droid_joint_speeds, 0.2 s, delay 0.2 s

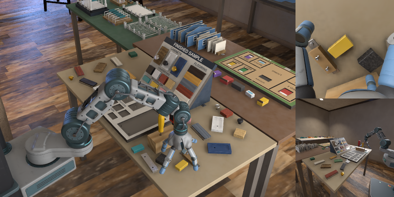R joints 44 -2 35 92 0 52 -137, 498 -407 46, 1 0 -100, -8 100 0, 160, tips 0 -90 158, 124 0 138, 0 89 158, -124 0 138. Torso joints 548. Base. Camera -344 -1077 1137, 57 59 -58, 71 -70 -1

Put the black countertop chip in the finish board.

[-0.10, -0.05, -0.48, 0.77, -0.02, -0.35, 0.12, 0.00, 0.000, 0.000, 0.000, 0.000, 0.000, 0.000, 0.000, 0.000, 0.000, 0.000, 0.000, 0.000, 0.000, 0.000, 0.000, 0.00]
